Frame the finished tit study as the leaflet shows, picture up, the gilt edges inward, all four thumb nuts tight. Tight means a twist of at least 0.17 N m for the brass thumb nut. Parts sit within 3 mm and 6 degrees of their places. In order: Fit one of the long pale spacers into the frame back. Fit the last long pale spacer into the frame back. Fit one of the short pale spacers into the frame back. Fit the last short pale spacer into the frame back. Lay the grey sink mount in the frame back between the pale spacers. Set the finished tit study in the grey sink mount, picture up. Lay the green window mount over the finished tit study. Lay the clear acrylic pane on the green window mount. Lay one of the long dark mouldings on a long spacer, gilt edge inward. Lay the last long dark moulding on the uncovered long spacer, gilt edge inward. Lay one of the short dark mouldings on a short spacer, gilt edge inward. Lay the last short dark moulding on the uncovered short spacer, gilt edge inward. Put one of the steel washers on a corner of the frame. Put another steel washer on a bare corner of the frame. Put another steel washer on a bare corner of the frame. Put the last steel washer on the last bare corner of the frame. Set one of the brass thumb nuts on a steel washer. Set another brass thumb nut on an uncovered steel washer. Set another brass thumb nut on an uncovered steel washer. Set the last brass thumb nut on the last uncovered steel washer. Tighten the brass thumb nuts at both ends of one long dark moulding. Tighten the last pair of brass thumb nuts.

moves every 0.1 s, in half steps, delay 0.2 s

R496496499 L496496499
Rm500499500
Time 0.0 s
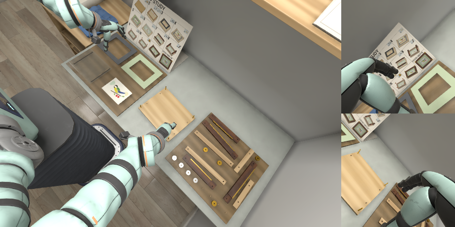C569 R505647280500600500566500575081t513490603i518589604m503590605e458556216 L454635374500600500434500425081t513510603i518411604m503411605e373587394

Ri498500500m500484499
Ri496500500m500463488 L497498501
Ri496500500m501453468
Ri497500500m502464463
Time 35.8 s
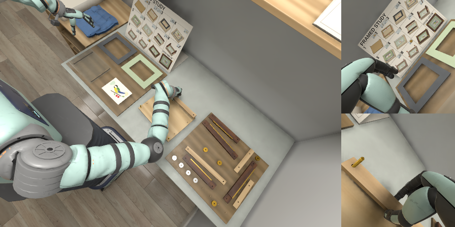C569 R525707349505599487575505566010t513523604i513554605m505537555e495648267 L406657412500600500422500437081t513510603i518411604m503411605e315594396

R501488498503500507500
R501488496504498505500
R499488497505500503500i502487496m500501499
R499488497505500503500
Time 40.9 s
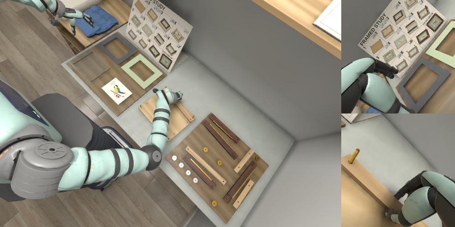C569 R525712346500600500580500560009t513525604i513557605m506537558e494652260 L406657412500600500422500437081t513510603i518411604m503411605e315594396

R499494497
R499490497t501513496m500500498
R498486499
R498486499
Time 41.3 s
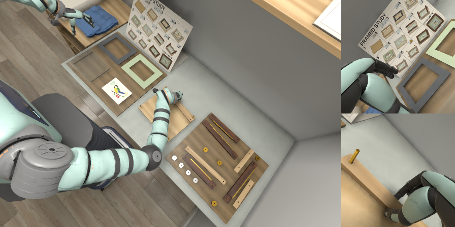C569 R525711346500600500580500560009t513525604i513557605m506537555e494652260 L406657412500600500422500437081t513510603i518411604m503411605e315594396

R498486499m500501498
R499486497
R501488498
hold
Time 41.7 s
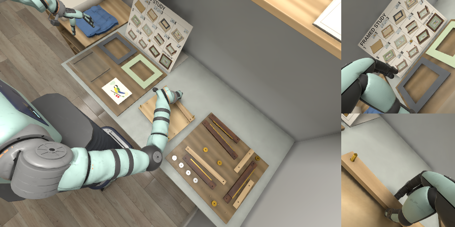C569 R525708346500600500580500560009t513525604i513557605m506538553e495652259 L406657412500600500422500437081t513510603i518411604m503411605e315594396

hold
hold
R498504499
R498510499
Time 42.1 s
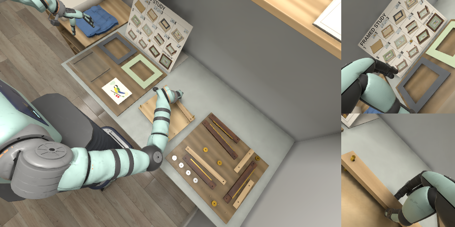C569 R525708347500600500580500560009t513525604i513557605m506538553e495651259 L406657412500600500422500437081t513510603i518411604m503411605e315594396

R499512497
R499510497t501510497i501490497
Rt500503499i500496499
R499500497t500499500i500501500
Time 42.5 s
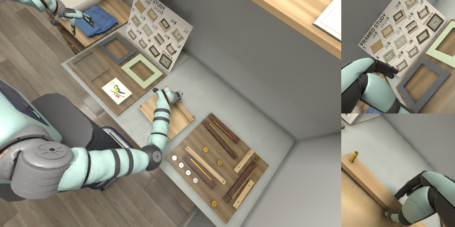C569 R525711347500600500580500560010t513525604i513557605m506538553e494652260 L406657412500600500422500437081t513510603i518411604m503411605e315594396

Rt500499500i500501500
Rt500499500i500502500
R498496499t500498500i500502500
Rt500493500i500505500m500500501
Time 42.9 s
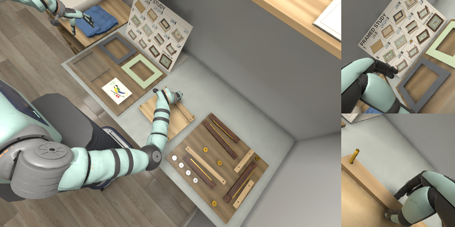C569 R525712346500600500580500560013t513523604i513559605m506538553e494653260 L406657412500600500422500437081t513510603i518411604m503411605e315594396

Rt500494500i500504500m500499505
Ri500501500m500498506
Rt500498500m500499506
Ri500499500m500500505
hold
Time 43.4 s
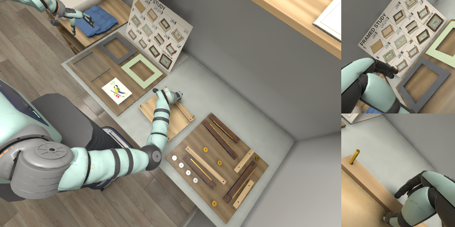C569 R525711347500600500580500560019t513517604i513562605m506536558e494653260 L406657412500600500422500437081t513510603i518411604m503411605e315594396

hold
hold
Rm500500501
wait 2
R507496490
R514496480500498500500
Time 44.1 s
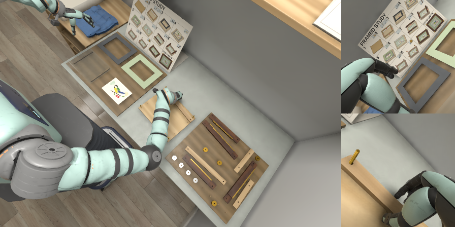C569 R525711347500600500580500560020t513517604i513562605m506537562e494653260 L406657412500600500422500437081t513510603i518411604m503411605e315594396

R515498479
R513500482
R508500488
hold
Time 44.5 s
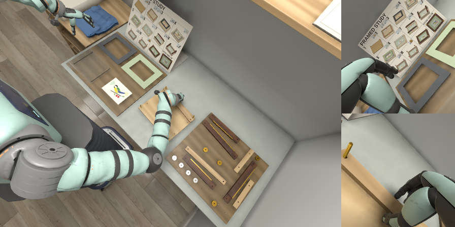C569 R528712343500600500580500560020t513517604i513562605m506537562e495652257 L406657412500600500422500437081t513510603i518411604m503411605e315594396

hold
Rt500503500i500498500
Rt500505500i500495500
hold
Rt500505500i500501500
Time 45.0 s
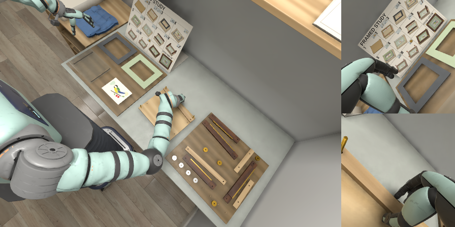C569 R529712343500600500580500560016t513520604i513560605m506537562e495652257 L406657412500600500422500437081t513510603i518411604m503411605e315594396

Rt500504500i500501500
Rt500504500
Rt500504500
Rt500504500
Rt500505500
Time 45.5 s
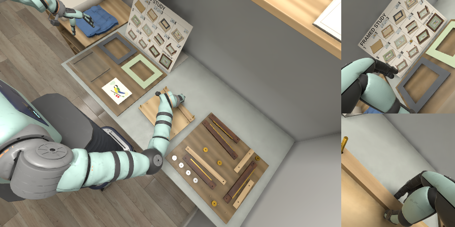C569 R528712342500600500580500560012t513524605i513561605m506537562e495652257 L406657412500600500422500437081t513510603i518411604m503411605e315594396

Rt500505500
Rt500504499i500495499
Rt501508497i501490498m500500498
Rt501513495i502486496m500500497
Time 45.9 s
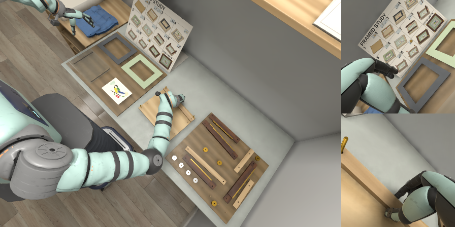C569 R528712342500600500580500560009t513527605i512560605m506537562e495652257 L406657412500600500422500437081t513510603i518411604m503411605e315594396

Ri502487497
Rt501513496i502487497m500500497
hold
Rm500500497
hold
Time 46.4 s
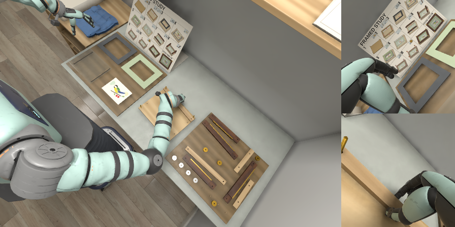C569 R529712342500600500580500560008t513527604i513559605m506537559e495652257 L406657412500600500422500437081t513510603i518411604m503411605e315594396

hold
R498492499m500500497
R498486499
R499482497
R499482497
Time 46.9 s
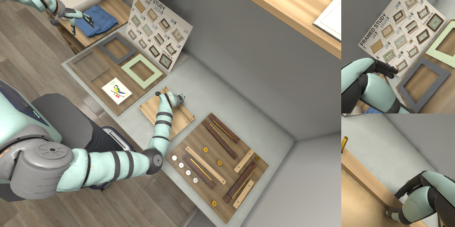C569 R528711342500600500580500560008t513527604i513559605m506537555e495651256 L406657412500600500422500437081t513510603i518411604m503411605e315594396

R499484497m500501499
R498482499
R498482499e507490500
R501484498
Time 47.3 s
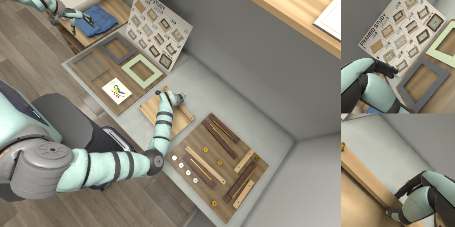C569 R528708342500600500580500560008t513527604i513559605m506537553e496651256 L406657412500600500422500437081t513510603i518411604m503411605e315594396

hold
R498494499
hold
hold
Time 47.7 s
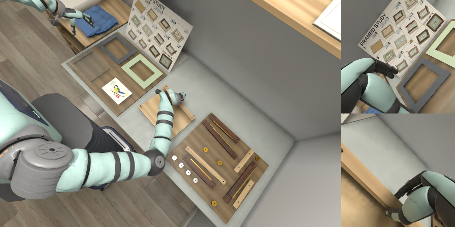C569 R529706342500600500580500560008t513527604i513559605m506538553e497649255 L406657412500600500422500437081t513510603i518411604m503411605e315594396

R498492499498500496500
R497488498496502495500
R497486498495502494500
R497484501493500495500
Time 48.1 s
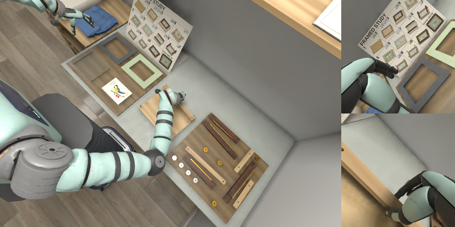C569 R528705342502600498580499560008t513527604i513559605m506538553e497649256 L406657412500600500422500437081t513510603i518411604m503411605e315594396

R497484501495500497500
R498484499495500497500
R498488499
hold
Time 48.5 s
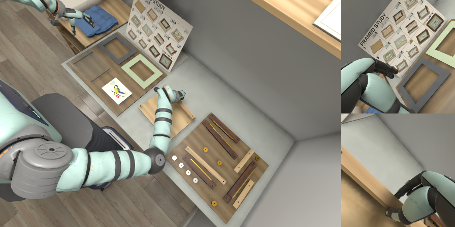C569 R528702343505600494580499560008t513527604i513559605m506538553e497649257 L406657412500600500422500437081t513510603i518411604m503411605e315594396

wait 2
R503498499500496500500
R506498502502494501500
R505496503502492501500
R505496503502492501500
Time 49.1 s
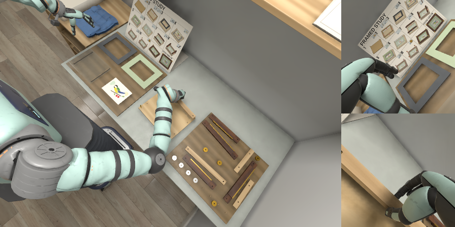C569 R529702343505600494579500561008t513527604i513559605m506538553e498648257 L406657412500600500422500437081t513510603i518411604m503411605e315594396

hold
Rt502513496
hold
hold
